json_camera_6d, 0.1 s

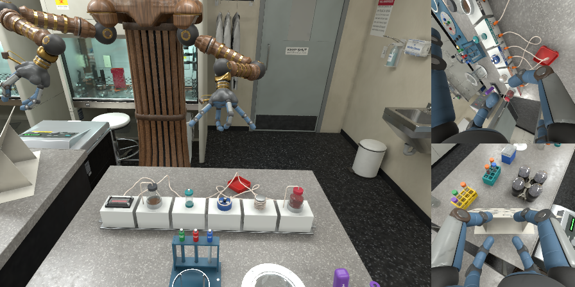R -832 -182 1079, -61 79 7, 14 1 99, 70, tips 0 -45 179, 45 0 179, 0 45 179, -45 0 179. L 36 -61 1130, 2 99 -12, -34 12 93, 35, tips 0 28 163, 146 0 157, 0 -27 163, -145 0 158. Base. Camera 812, 2 -88 -47
{"right": {"position": [-0.832, -0.182, 1.079], "rotation": [-0.782, -0.612, 0.116, 0.137, 0.012, 0.991], "gripper": 0.070, "thumb": [0.000, -0.045, 0.179], "index": [0.045, 0.000, 0.179], "middle": [0.000, 0.045, 0.179], "ring": [-0.045, 0.000, 0.179]}, "left": {"position": [0.036, -0.061, 1.130], "rotation": [-0.939, -0.021, -0.343, -0.343, 0.115, 0.932], "gripper": 0.035, "thumb": [0.000, 0.028, 0.163], "index": [0.146, 0.000, 0.157], "middle": [0.000, -0.027, 0.163], "ring": [-0.145, 0.000, 0.158]}, "base": [0.000, 0.000, 0.000]}

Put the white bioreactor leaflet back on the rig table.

{"right": {"position": [-0.836, -0.178, 1.080], "rotation": [-0.787, -0.606, 0.117, 0.141, 0.007, 0.990], "gripper": 0.070, "thumb": [0.000, -0.045, 0.179], "index": [0.045, 0.000, 0.179], "middle": [0.000, 0.045, 0.179], "ring": [-0.045, 0.000, 0.179]}, "left": {"position": [0.035, -0.062, 1.130], "rotation": [-0.939, -0.020, -0.343, -0.343, 0.116, 0.932], "gripper": 0.035, "thumb": [0.000, 0.028, 0.163], "index": [0.146, 0.000, 0.158], "middle": [0.000, -0.027, 0.163], "ring": [-0.145, 0.000, 0.158]}, "base": [0.000, 0.000, 0.000]}
